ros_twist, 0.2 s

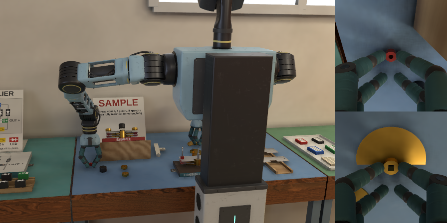R 545 -82 18, -8 -3 -100, 36 -93 0, 17, tips 19 -17 131, 19 17 131, -19 12 130, -19 -12 130. L 357 452 18, -8 0 -100, 0 -100 0, 13, tips 18 14 132, 19 -15 132, -19 -13 131, -19 12 131. Base. Camera -1187 435 666, 95 -19 -26, -19 -98 2

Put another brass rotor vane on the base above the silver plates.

right_twist: {linear: {x: -0.004, y: 0.001, z: 0.043}, angular: {x: 0.00, y: 0.00, z: 0.00}}
right_gripper: {position: 0.002}
right_thumb: {thumb_x: 0.000, thumb_y: 0.013, thumb_z: -0.004}
right_index: {index_x: 0.000, index_y: -0.010, index_z: -0.005}
right_middle: {middle_x: 0.000, middle_y: -0.010, middle_z: -0.005}
right_ring: {ring_x: 0.000, ring_y: 0.010, ring_z: -0.005}
left_twist: {linear: {x: 0.002, y: 0.000, z: -0.001}, angular: {x: 0.00, y: 0.00, z: 0.00}}
left_gripper: {position: 0.000}
left_thumb: {thumb_x: 0.000, thumb_y: -0.029, thumb_z: -0.014}
left_index: {index_x: 0.000, index_y: 0.044, index_z: -0.024}
left_middle: {middle_x: 0.000, middle_y: 0.034, middle_z: -0.020}
left_ring: {ring_x: 0.000, ring_y: -0.040, ring_z: -0.021}
cmd_vel: {linear: {x: 0.000, y: 0.000}, angular: {z: 0.00}}
